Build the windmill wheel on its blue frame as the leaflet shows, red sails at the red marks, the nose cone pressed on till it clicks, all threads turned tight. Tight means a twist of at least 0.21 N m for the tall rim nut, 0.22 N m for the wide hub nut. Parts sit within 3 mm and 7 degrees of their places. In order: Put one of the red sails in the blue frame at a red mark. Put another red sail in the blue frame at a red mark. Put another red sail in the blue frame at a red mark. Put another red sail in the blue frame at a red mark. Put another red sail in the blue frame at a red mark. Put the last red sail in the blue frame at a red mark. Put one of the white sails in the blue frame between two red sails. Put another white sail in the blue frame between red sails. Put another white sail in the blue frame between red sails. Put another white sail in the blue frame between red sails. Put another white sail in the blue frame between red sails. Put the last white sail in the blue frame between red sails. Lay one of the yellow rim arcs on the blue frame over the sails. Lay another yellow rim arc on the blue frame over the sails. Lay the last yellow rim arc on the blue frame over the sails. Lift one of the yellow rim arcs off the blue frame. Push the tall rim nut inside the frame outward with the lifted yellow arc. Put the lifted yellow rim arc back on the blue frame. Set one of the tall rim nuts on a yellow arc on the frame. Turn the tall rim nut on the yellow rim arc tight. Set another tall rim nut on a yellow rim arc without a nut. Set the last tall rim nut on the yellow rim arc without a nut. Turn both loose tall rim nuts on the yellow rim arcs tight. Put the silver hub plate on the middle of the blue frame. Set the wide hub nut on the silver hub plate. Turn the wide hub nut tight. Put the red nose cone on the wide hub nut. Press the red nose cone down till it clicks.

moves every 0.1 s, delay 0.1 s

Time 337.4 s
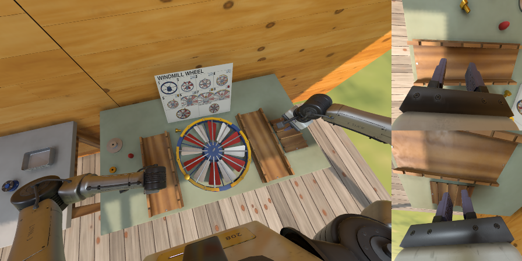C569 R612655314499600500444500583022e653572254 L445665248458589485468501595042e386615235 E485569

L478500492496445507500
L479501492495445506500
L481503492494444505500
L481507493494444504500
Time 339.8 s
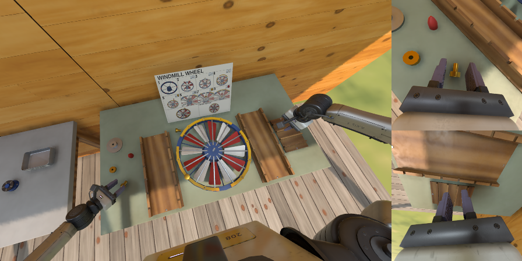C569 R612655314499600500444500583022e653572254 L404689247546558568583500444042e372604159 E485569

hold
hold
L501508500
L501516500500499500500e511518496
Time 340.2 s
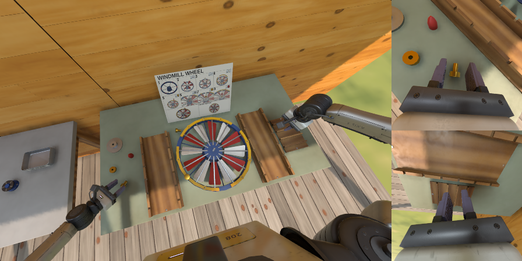C569 R612655314499600500444500583022e653572254 L404689246546558568583500444042e373604159 E485569

L501520500e515523494
L501517500e513520495
L500511500
hold
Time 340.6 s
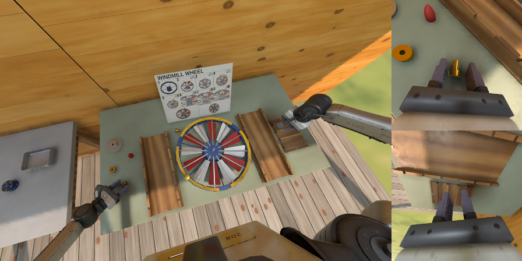C569 R612655314499600500444500583022e653572254 L405697246545557568583500445042e377611157 E485569

hold
hold
L500500500500500500460
L500500500500500500460
L500500500500500500460
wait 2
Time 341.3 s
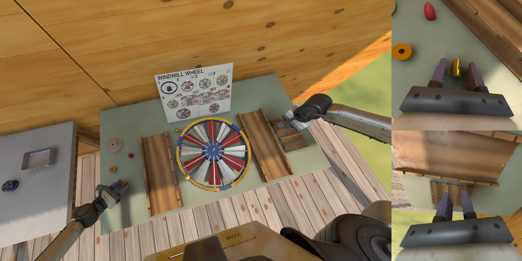C569 R612654314499600500444500583022e653572254 L405697246545558568583500445037e378613157 E485569

L500500500500500500467
hold
hold
L500497500
L500492500
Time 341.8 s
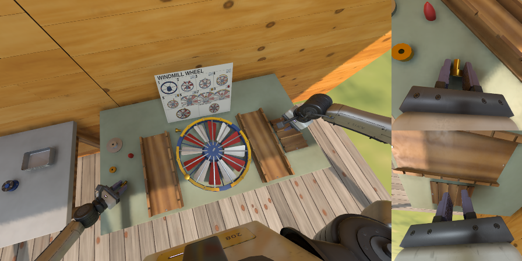C569 R612655314499600500444500583022e653572254 L405697246545558568583500445027e378613157 E485569

L504482502499503501500e491485502
L510472504497509502500
L518467507495515503500
L522471509494520505500e474467535
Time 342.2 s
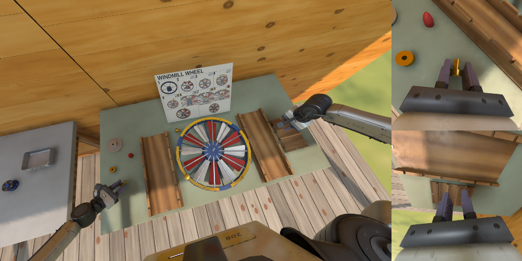C569 R612655314499600500444500583022e653572254 L407691247548559565580500441027e374607159 E485569

L525475509494523506500e483479531
L528478509493526507500e490490527
L534475512493532511500e496503529
L540472516493538514500e501516536
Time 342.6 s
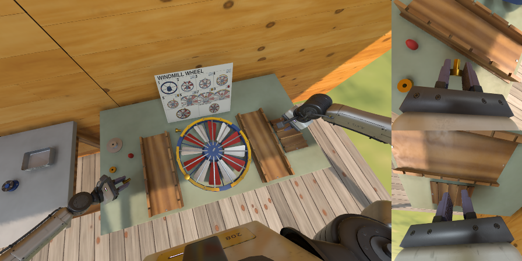C569 R612655314499600500444500583022e653572254 L418679251560570538554500416027e366597175 E485569

L544469519495543517500
L546467520497546519500
L546465522500548520500
L546465523503548519500
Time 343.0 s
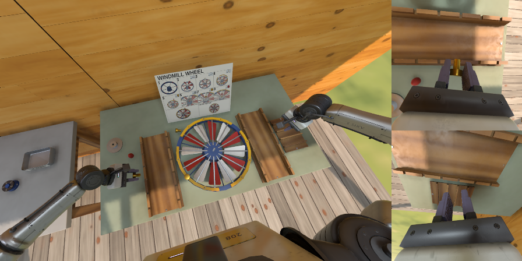C569 R612655314499600500444500583022e653572254 L436666258551586498496501400027e370609196 E485569

L547470525506549518500
L547477526509549517500e537514585
L549486527512550515500e540503582
L549493528515550513500e543498573
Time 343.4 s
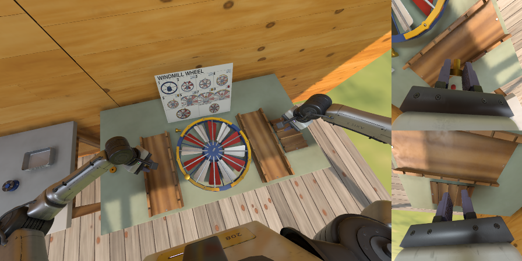C569 R612655314499600500444500583022e653572254 L454655269520597483434500425027e383615229 E485569

L550498530518551510500e544497561
L551500531519550507500e542496551
L552500531520550503500e538493542
L553499531521550499500
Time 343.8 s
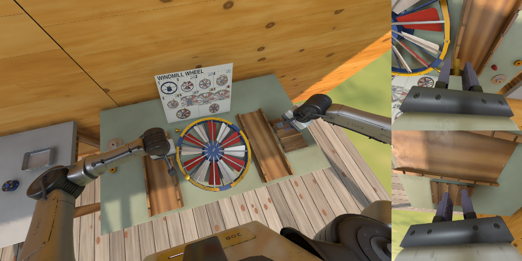C569 R612655314499600500444500583022e653572254 L472654280500600499402500479027e397614248 E485569

L554499530520550495500e528498522
L555499530519550492500
L557499528517550488500
L558497528516550485500
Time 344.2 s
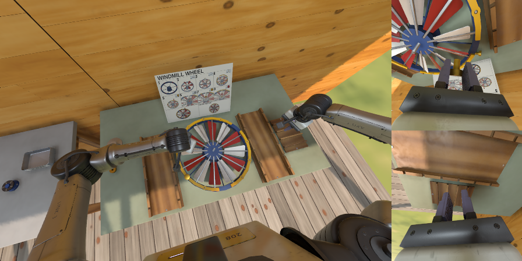C569 R612655314499600500444500583022e653572254 L494654292512597523412500548027e409612259 E485569

L555498525513548483500
L552497523509545482500
L540497518506536484500
L528497513503524488500
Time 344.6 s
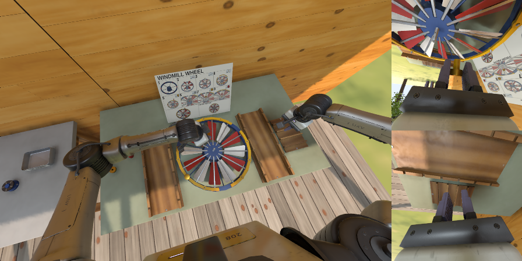C569 R612655314499600500444500583022e653572254 L519654304551584516470500595027e420610266 E485569

L514498506501512493500e508497505
hold
L500499501500501499500
hold
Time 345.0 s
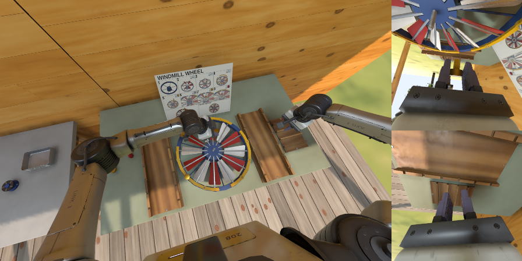C569 R612655314499600500444500583022e653572254 L524653306560580509485500599027e423609268 E485569

hold
hold
B499500494
B495500480
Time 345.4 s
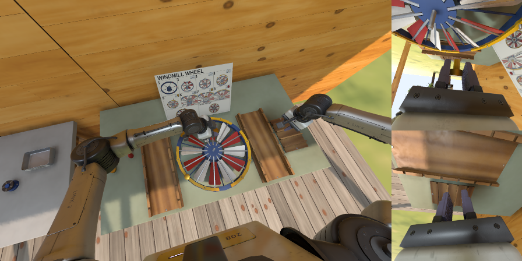C569 R611655314499600500444500583022e653572254 L524653306560580509486500599027e423609267 E485569

B491500463
B487500448
B484500436
B483499429
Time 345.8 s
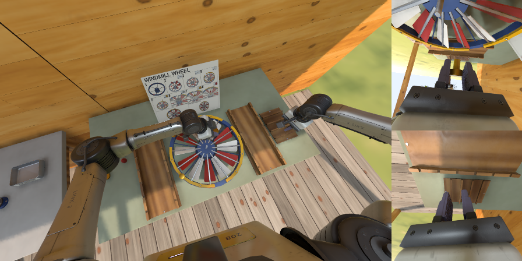C569 R612655314499600500444500583022e653572254 L524653306560580509486500599027e423609267 E485569

B482497426
B483496428
B484496434
B487497445
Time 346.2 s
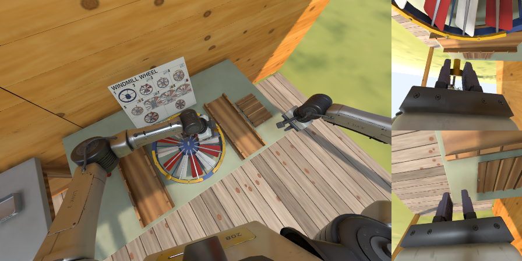C569 R612655314499600500444500583022e653572254 L524653306560580509486500599027e422609268 E485569

B491497459
B495498475
hold
hold
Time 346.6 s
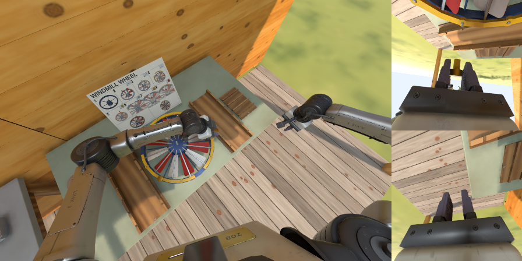C569 R612655314499600500444500583022e653572255 L524653306560580509486500599027e422609267 E485569

hold
hold
hold
hold
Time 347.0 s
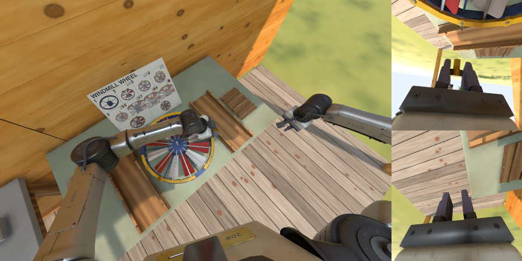C569 R612655314499600500444500583022e653572254 L524653306560580509486500599027e422609268 E485569

hold
hold
L500497500500498500500
L500494500500494500500
L500494500500483500500
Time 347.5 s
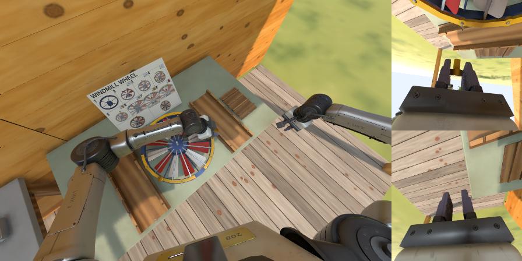C569 R612655314499600500444500583022e653572254 L524653306560580509485500599027e422609268 E485569

L500498499500473500500
L500512498500467500500
L500526498500467500500
L500540498500472500500
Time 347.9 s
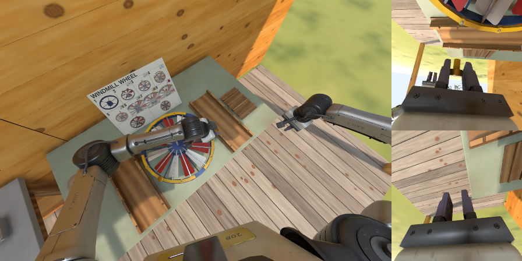C569 R612655314499600500444500583022e653572254 L524653306553580528454500589027e422613265 E485569

L500544499500479500500
L499538499500485500500
L499525499500490500500
L499512500
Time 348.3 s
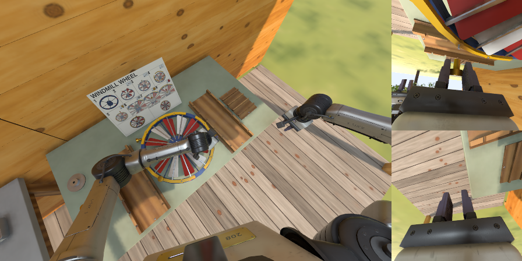C569 R612655314499600500444500583022e653572254 L524670305541580544427500568027e429629255 E485569

L500504500
hold
hold
L500502500
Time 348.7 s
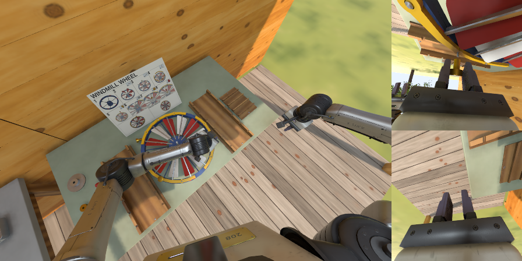C569 R612655314499600500444500583022e653572254 L524672305540580545425500567027e429630254 E485569

L500504501
L500506501
L500506500
L500506499
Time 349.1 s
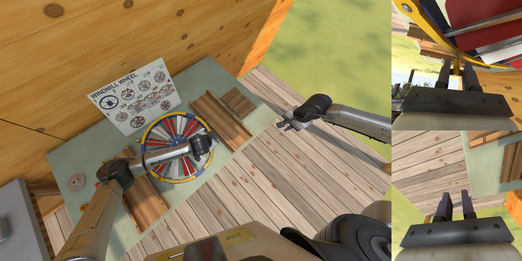C569 R612655314499600500444500583022e653572254 L524673305540580545425500567027e430630254 E485569

L500506500
hold
hold
L499502499499499500515
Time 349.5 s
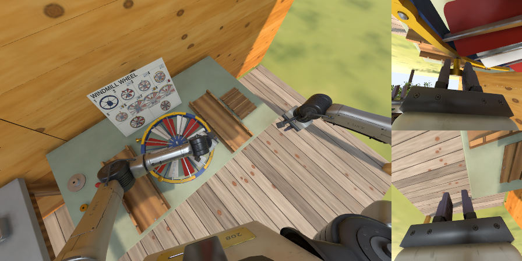C569 R612655314499600500444500583022e653572254 L524675305540580545426500567027e430631253 E485569

hold
hold
hold
L500500500500500500500
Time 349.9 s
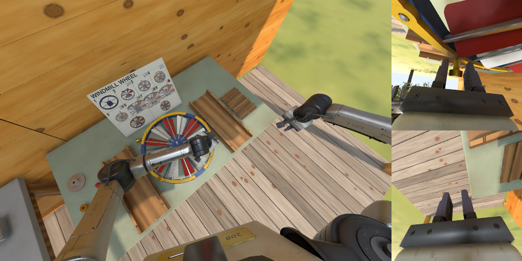C569 R612655314499600500444500583022e653572254 L524676305540580545425500566042e430631253 E485569

hold
L500499500
L500495500
L498488500
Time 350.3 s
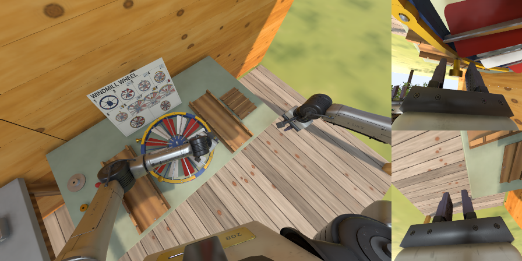C569 R612655314499600500444500583022e653572254 L524675305540580545425500566042e430631253 E485569

L491479501498494502500e494491507
L480473501495487504500
L462474502489475506500
L446480501484465508500
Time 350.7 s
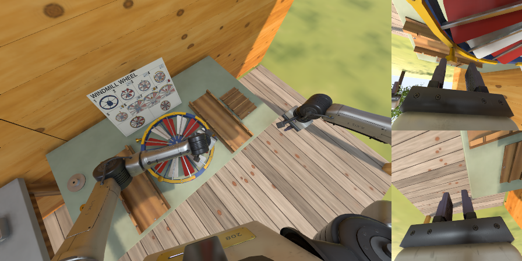C569 R612655314499600500444500583022e653572254 L516665305528585545414501552042e426628255 E485569

L435486500480458507500
L432491500478455505500e484498494
L430496499476452502500e481500491
L431499498476452498500e480502486
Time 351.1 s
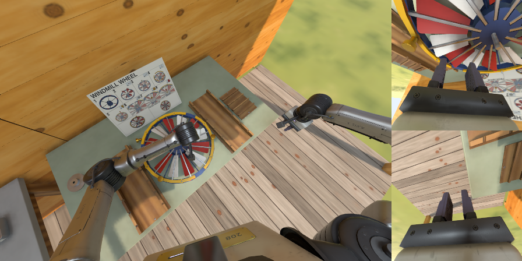C569 R612655314499600500444500583022e653572254 L489661305500597525400502492042e419628252 E485569

L432501497476452494500e477506481
L433501497478452491500e471500480
L435501499480452487500e465497478
L436499501483452484500e466498473
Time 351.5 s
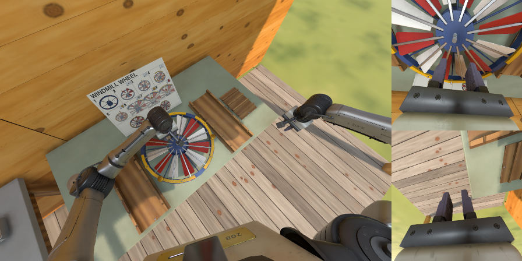C569 R612655314499600500444500583022e653572254 L465661304503600497422501437042e412629246 E485569

L437500501487453481500e470504467
L438500502490453479500e473506462
L440502504494454478500
L443504505497457479500
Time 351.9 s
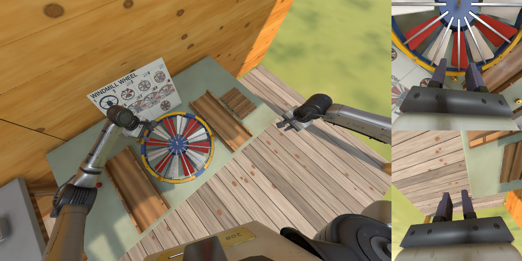C569 R612655314499600500444500583022e653572254 L440661305536593493479500402042e399629234 E485569

L452514505500464483500
L461526504502471486500
L473539504503479490500
L479546503503484493500
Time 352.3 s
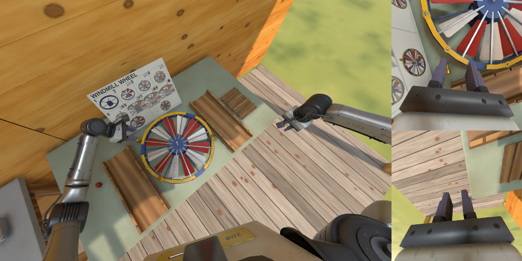C569 R612655314499600500444500583022e653572254 L421668307556582515527499404042e394633219 E485569

L484547503503488495500
L486545502503489496500
L490534502502492497500
L494524501501495499500
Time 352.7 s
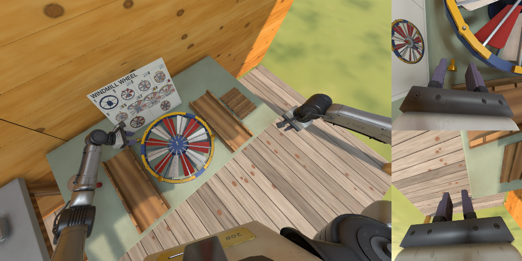C569 R612655314499600500444500583022e653572254 L413688308558576529545499411042e399639215 E485569

L498511502501498500500
hold
hold
L500500500
L500501500
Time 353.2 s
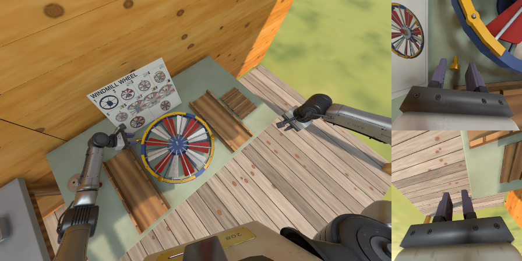C569 R612655314499600500444500583022e653572254 L413690308558576531547500412042e401640215 E485569

L500505500
L501510501
L503514502
L504514502500501500500
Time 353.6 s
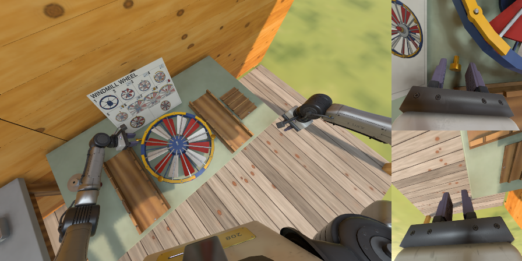C569 R612655314499600500444500583022e653572254 L413694309558576530547500412042e402640216 E485569

L505512502
L504508503
hold
L501501501
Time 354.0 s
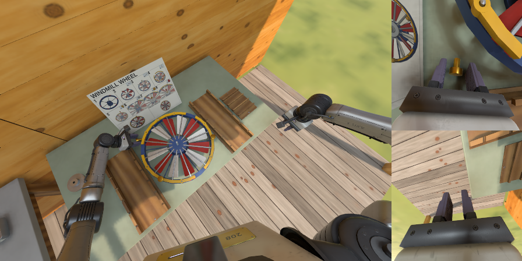C569 R612655314499600500444500583022e653572254 L414697310558576530546500411042e404641218 E485569

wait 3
L500500500500500500460
L500500500500500500460
L500500500500500500460
L500500500500500500462
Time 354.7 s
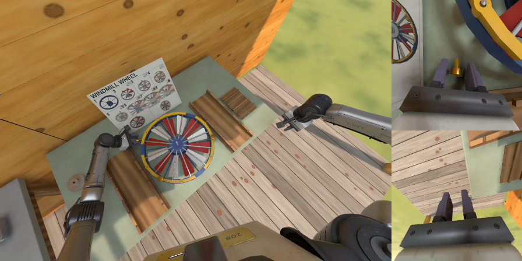C569 R612655314499600500444500583022e653572254 L414698310558576530546500411029e404641218 E485569

hold
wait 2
L500498500
L500496500
L499494500
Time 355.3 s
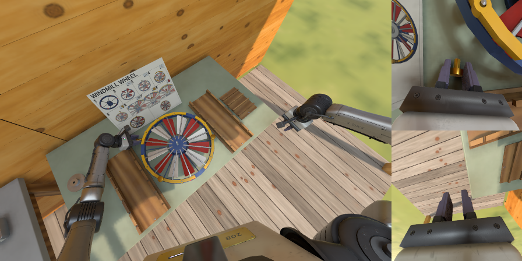C569 R612655314499600500444500583022e653572254 L414697310558576530546500411026e404641218 E485569

L499493500
L500491500
L501488500
L503477502499501503500
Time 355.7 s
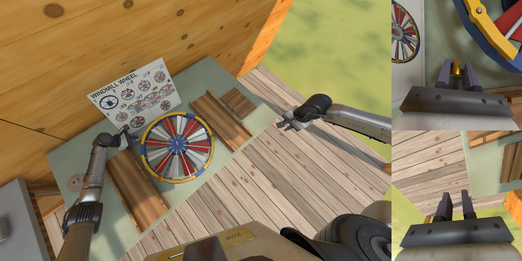C569 R612655314499600500444500583022e653572254 L414695309558576530546500411026e403641217 E485569

L506466505497502506500
L513457511494504513500
L520457516491506519500
L528466522488509527500
